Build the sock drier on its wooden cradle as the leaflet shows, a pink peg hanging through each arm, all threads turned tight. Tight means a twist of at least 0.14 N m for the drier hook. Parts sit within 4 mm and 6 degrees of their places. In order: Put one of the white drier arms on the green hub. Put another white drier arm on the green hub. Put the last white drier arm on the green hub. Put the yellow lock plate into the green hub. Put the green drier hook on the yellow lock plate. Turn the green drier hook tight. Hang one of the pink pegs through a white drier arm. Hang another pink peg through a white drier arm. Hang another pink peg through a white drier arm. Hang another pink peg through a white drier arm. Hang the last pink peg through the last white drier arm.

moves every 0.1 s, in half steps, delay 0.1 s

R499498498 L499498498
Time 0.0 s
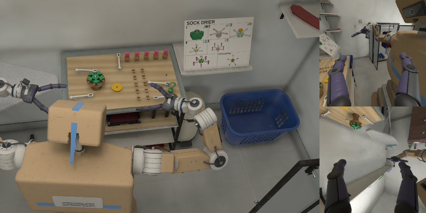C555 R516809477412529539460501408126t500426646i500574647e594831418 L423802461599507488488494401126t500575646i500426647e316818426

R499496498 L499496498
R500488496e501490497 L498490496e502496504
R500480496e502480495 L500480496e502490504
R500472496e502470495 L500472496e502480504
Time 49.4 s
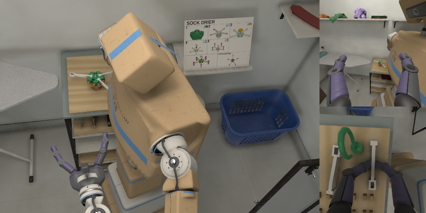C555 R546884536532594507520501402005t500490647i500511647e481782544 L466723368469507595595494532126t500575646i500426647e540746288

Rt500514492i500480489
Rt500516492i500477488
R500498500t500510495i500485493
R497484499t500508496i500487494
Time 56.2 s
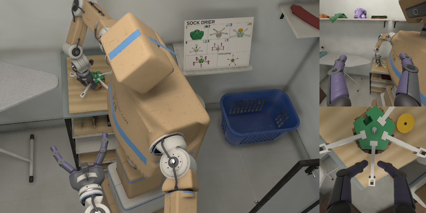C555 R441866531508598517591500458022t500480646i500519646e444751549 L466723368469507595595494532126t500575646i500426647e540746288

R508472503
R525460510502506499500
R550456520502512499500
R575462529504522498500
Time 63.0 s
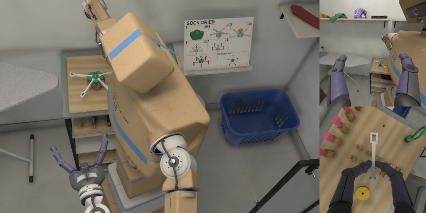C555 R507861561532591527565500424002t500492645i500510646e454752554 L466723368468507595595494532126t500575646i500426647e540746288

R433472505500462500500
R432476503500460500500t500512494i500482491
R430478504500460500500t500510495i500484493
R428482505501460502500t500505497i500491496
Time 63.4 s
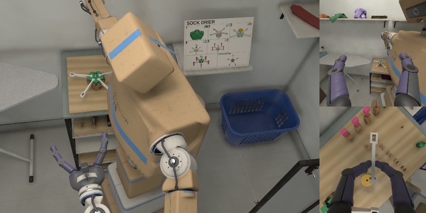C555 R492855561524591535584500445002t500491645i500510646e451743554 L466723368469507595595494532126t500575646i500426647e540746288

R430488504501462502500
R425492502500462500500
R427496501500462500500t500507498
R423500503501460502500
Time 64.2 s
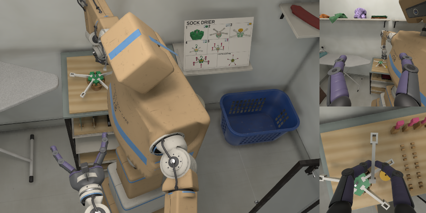C555 R459855563501591542600500498003t500491646i500511646e450737554 L466723368469507595595494532126t500575646i500426647e540746288

R441516498501470502500t500507497i500489496
R456514497498478501500t500506497i500491496
R470510497498486501500
R487504497501494502500
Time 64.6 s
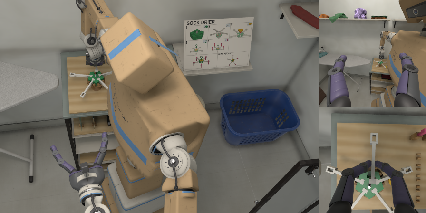C555 R447859562493591541598500518003t500491646i500511646e449740554 L466723368469507595595494532126t500575646i500426647e540746288

hold
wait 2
R503496501
R503498501
R503504501504498500500
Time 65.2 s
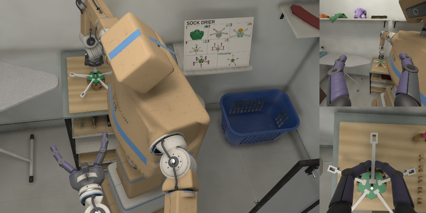C555 R446859562491591542598500519003t500491646i500511646e449741553 L466723368469507595595494532126t500575646i500426647e540746288

R502508499510498502500
R500508500
R502506499
R504504498503500501500
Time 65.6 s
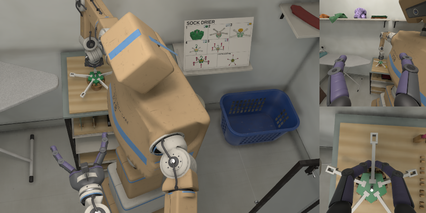C555 R446861562490589545598500520003t500491646i500511646e448744553 L466723368469507595595494532126t500575646i500426647e540746288

R504504498
R502502499503500501500
R503502501
R503502501503500501500
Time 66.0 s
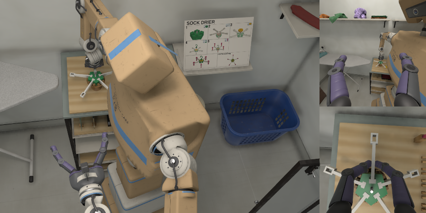C555 R446862562490588547598500520003t500491646i500511646e448747552 L466723368469507595595494532126t500575646i500426647e540746288

R503502501504500500500
R500504500505500502500
R499506498
R502508499503500501500
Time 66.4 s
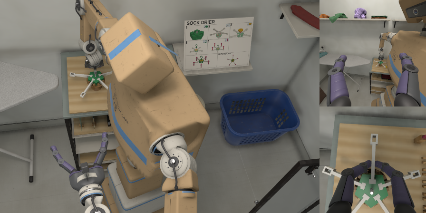C555 R445863562490587549598500520003t500491646i500511646e448749552 L466723368469507595595494532126t500575646i500426647e540746288

R504508500
R504510500
R503508501
hold
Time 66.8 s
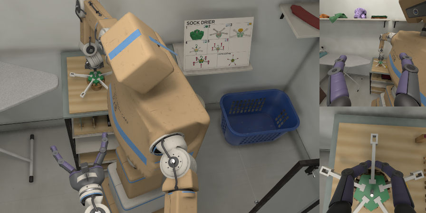C555 R446866562490586550598500520003t500491646i500511646e447751551 L466723368469507595595494532126t500575646i500426647e540746288

R502500499
hold
hold
hold
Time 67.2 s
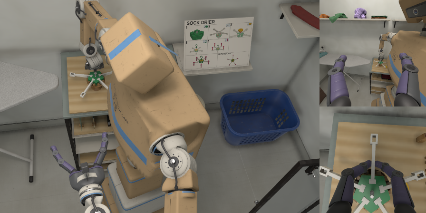C555 R446866562490586550598500520003t500491646i500511646e447752551 L466723368469507595595494532126t500575646i500426647e540746288

hold
hold
R504498500
hold
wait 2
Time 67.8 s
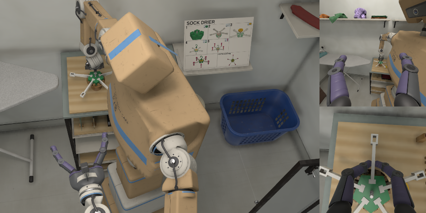C555 R446867562490586550598500520003t500491646i500511646e447752551 L466723368469507595595494532126t500575646i500426647e540746288

Rt500503499i500495499
Rt500501500i500499500
Rt500498500i500502500
Rt500496500i500504500
Rt500488500i500511500
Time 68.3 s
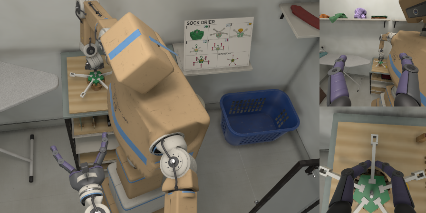C555 R446867562490586550598500520007t500489646i500512646e447752551 L466723368469507595595494532126t500575646i500426647e540746288

Rt500477500i500523500
Rt500471500i500529500
Ri500521500
Ri500512500
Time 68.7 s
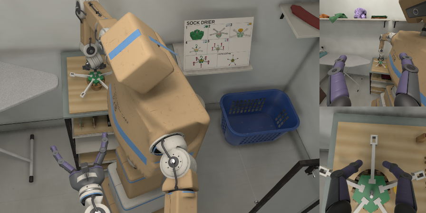C555 R446867562490586550598500520058t500462646i500537647e447752551 L466723368469507595595494532126t500575646i500426647e540746288

hold
hold
hold
R504488498
R506472499
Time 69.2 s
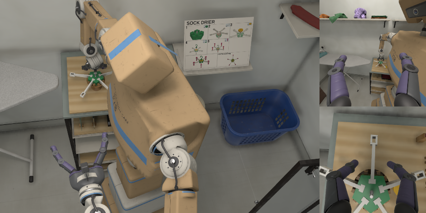C555 R446866562490586550598500520071t500456646i500544647e447752551 L466723368469507595595494532126t500575646i500426647e540746288

R523458497497500499500
R550454493495498498500
R577458484487494497500
R596468477483492497500
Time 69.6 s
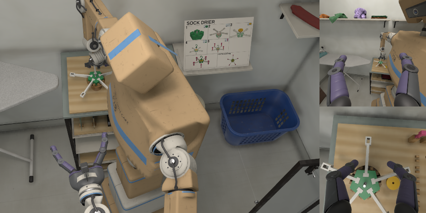C555 R455858560490588546598500522071t500456646i500544647e449743554 L466723368469507595595494532126t500575646i500426647e540746288

R599484470480490496500
R597502462477490494500
R580528460475488495500
R561558461478488496500
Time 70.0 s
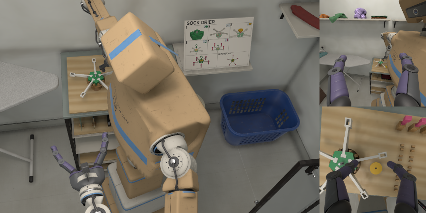C555 R474859552491595531596500529071t500456646i500544647e453747554 L466723368469507595595494532126t500575646i500426647e540746288

R539572467479490495500e512572487
R516572478485494496500e501560484
R501562488492496497500
R498542496496498497500
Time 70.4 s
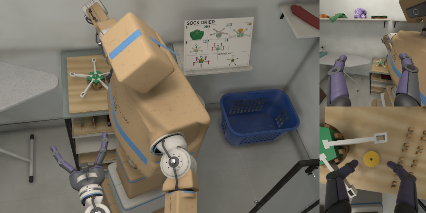C555 R479872547492598521594501534071t500456646i500544647e454757552 L466723368469507595595494532126t500575646i500426647e540746288

R497522499
hold
hold
hold
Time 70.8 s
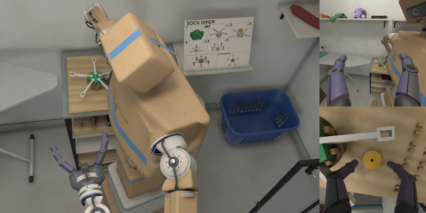C555 R478877547493598520594500534071t500456646i500544647e454762551 L466723368469507595595494532126t500575646i500426647e540746288

hold
R501508502
R498520501
R498526501
R500526500
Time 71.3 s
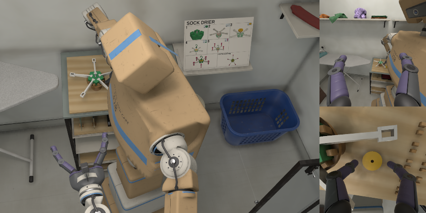C555 R477880547493598520594500534071t500456646i500544647e454763550 L466723368469507595595494532126t500575646i500426647e540746288

R502522499
R502514499
R503506501
R503502501
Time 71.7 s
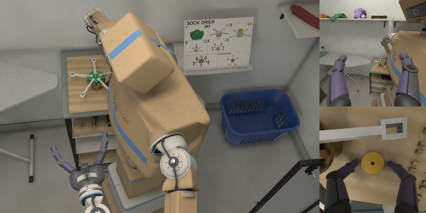C555 R477884547493598520594500534071t500456646i500544647e455767549 L466723368469507595595494532126t500575646i500426647e540746288

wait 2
Rt500505500i500495500
R502500499498500501500
Rt500505500i500495500
Rt500505500i500495500
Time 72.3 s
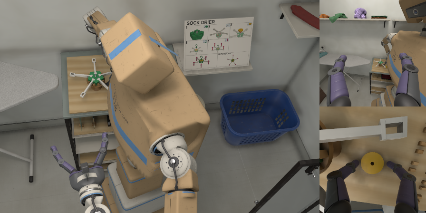C555 R478884547493598520594500534066t500460646i500542646e455767549 L466723368469507595595494532126t500575646i500426647e540746288

Rt500505500i500495500
Rt500505500i500495500
Rt500505500i500495500
Rt500505500i500495500
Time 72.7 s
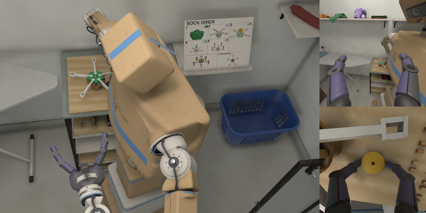C555 R477884547493598519594500534057t500465646i500538646e455767549 L466723368469507595595494532126t500575646i500426647e540746288

Rt500505500i500495500
Rt500503499i500496500
Rt500506499i500490499
Rt500509498i500485498
R501490502
R501474502t500510498i500485498
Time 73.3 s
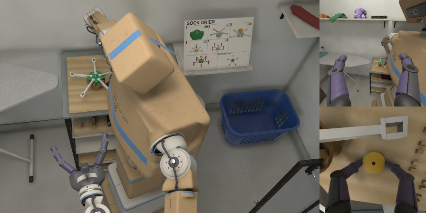C555 R478884547493598519594500534053t500467646i500537646e455767549 L466723368469507595595494532126t500575646i500426647e540746288

R505454502500498500500
R514434502500492500500
R513418500500484500500
R503408501500474500500
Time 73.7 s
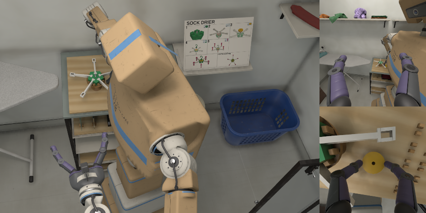C555 R478876547493598519593500536052t500467646i500536646e454761551 L466723368469507595595494532126t500575646i500426647e540746288

R482406500501466502500
R460422500499462503500
R433442500498462501500
R411466500498464501500
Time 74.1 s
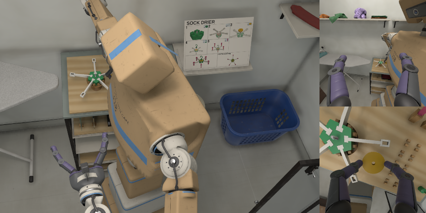C555 R475858547489598518583499556052t500467646i500536646e453746555 L466723368469507595595494532126t500575646i500426647e540746288

R406484500500468500500
R411500502500474500500
R432508503500484500500
R454510503498490501500
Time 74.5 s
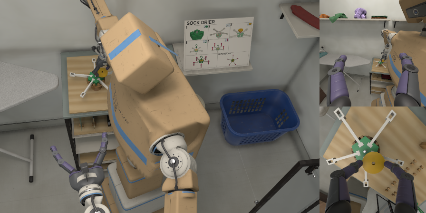C555 R456854547485598514568500574052t500467646i500536646e451733555 L466723368469507595595494532126t500575646i500426647e540746288

R474506502
R489502501500498500500
hold
hold
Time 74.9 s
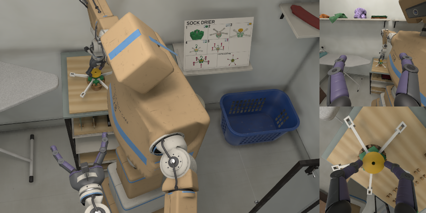C555 R449856547484598513564500577052t500467646i500536646e451733554 L466723369469507595595494532126t500575646i500426647e540746288

hold
R503500496
R502504495501500497500
R503506496
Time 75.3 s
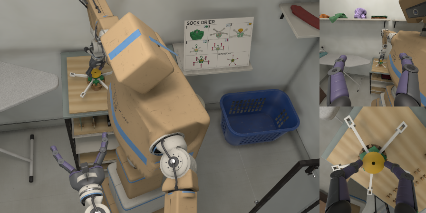C555 R449856547485598513564500577052t500467646i500536646e451733554 L466723368469507595595494532126t500575646i500426647e540746288

R504504498
R504504498
R502504499
R503506501
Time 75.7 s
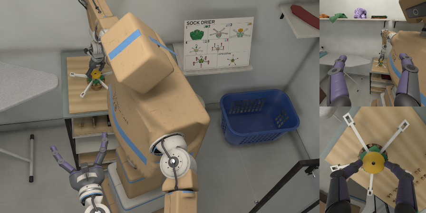C555 R449858546486598514564499577052t500467646i500536646e450735554 L466723368469507595595494532126t500575646i500426647e540746288

R503508501
R503510501
R502510499
R502508499
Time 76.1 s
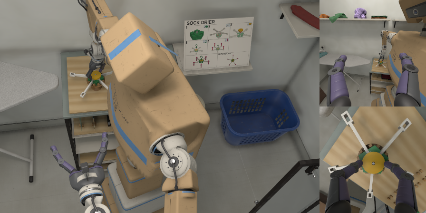C555 R449860546486598514564499577052t500467646i500536646e450737554 L466723368469507595595494532126t500575646i500426647e540746288

R502506499
hold
R503500501
hold
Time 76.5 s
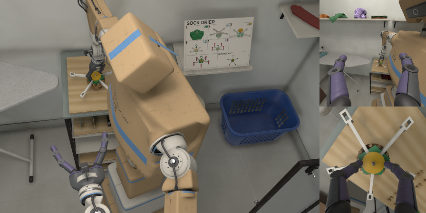C555 R449862546486598514564499577052t500467646i500536646e450739554 L466723368469507595595494532126t500575646i500426647e540746288

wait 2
Rt500507499i500489499
Rt500502500i500496500
Rt500499500i500501500
Rt500497500i500503500
Rt500495500i500505500
hold
Rt500496500i500501500
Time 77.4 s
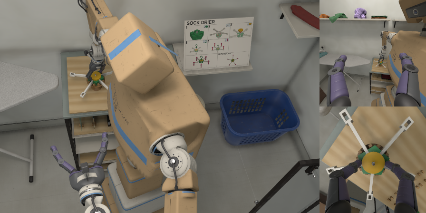C555 R449862546486598514564499577061t500463646i500540647e450739554 L466723368469507595595494532126t500575646i500426647e540746288

hold
R504496498
R504486498
R502474499
R502464499
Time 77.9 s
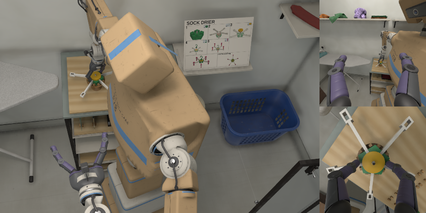C555 R449861546486598514564499577064t500460646i500541647e450738554 L466723368469507595595494532126t500575646i500426647e540746288

R502460499
R502464499
R503472501
R503484501
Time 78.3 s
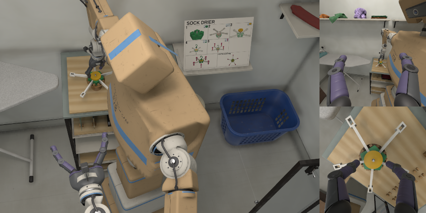C555 R449853546486598514564499577064t500460646i500540647e451730554 L466723368469507595595494532126t500575646i500426647e540746288

hold
hold
B500500499
B498497490
B495493473
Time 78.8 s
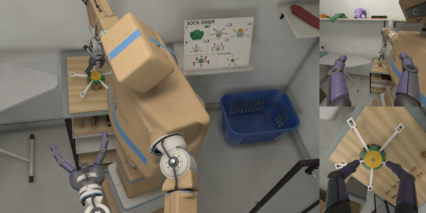C555 R449852546486598514564499577064t500460646i500540647e451729554 L466723369469507595595494532126t500575646i500426647e540746288

B491488455
B488485443
B488485440
B489486443
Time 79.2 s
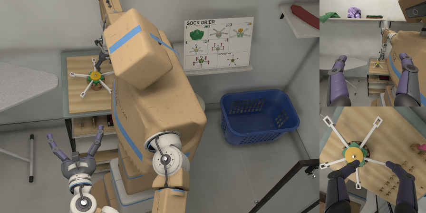C555 R464852558487598515573499569064t500460646i500540647e467729566 L461723379480507598598494521126t500575646i500426647e526746292

B491489455
B495493474
hold
hold
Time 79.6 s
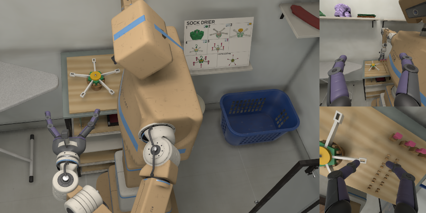C555 R483852570489598516581499559064t500460646i500540647e487729577 L457723393493507599600494508126t500575646i500426647e509746297

hold
hold
hold
hold
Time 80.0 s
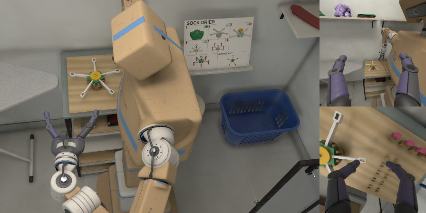C555 R483852569489598517581499559064t500460646i500540647e487729577 L456723393493507599600494508126t500575646i500426647e509746297

hold
hold
R517494494500506500500t500505500i500495500
R534492487497512499500
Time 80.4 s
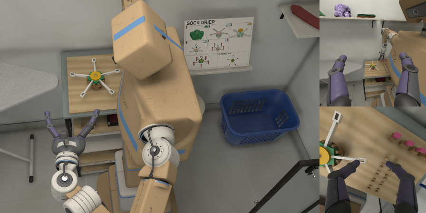C555 R483852570489598517581499559064t500460646i500540647e487729577 L457723393492507599600494508126t500575646i500426647e509746297

R558490478496522497500t500505500i500495500
R578492468495528498500t500505500i500495500
R590496457495532498500i500495500
R597498449492536497500t500504499i500494499
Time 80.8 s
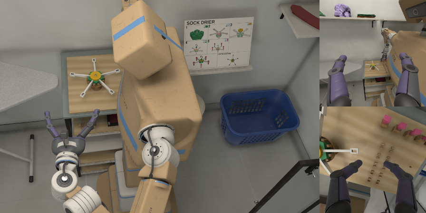C555 R496851564493599515590499544051t500467646i500534647e487730577 L457723393492507599600494508126t500575646i500426647e509746297

R595502443492536497500t500501500i500499500
R592506443493536499500i500499500
R589512442494536501500
R588516443494536501500
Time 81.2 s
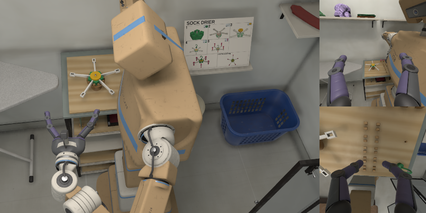C555 R516852552499599511598499519046t500469646i500531647e489743577 L457723393492507599600494508126t500575646i500426647e509746297

R585522446494536501500
R582530450494536501500
R583542460492538502500e558570473
R582552477492536502500
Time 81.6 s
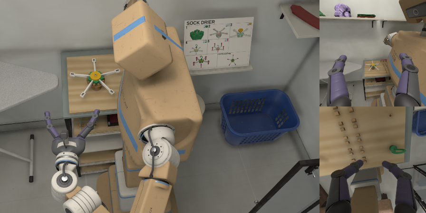C555 R533858541500600505600500493046t500469646i500531647e498763573 L457723393492507599600494508126t500575646i500426647e509746297

R580560500494532501500
R571562520496524500500
R554552531497518499500
R539542534499512498500
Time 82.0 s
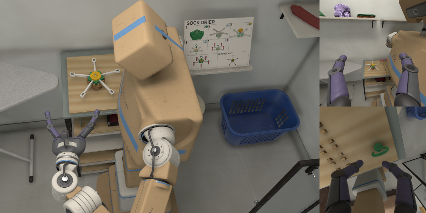C555 R549871542499600500596501472046t500469646i500531647e509773567 L457723393493507599600494508126t500575646i500426647e509746297

R523526529
R513514518502502499500
R506506508
R502500504500500500500
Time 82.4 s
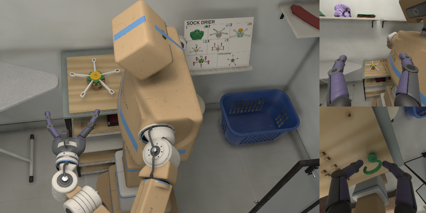C555 R554876547500600500595500468046t500469646i500531647e513776565 L457723393492507599600494508126t500575646i500426647e509746297

hold
hold
R500510500
R498520501
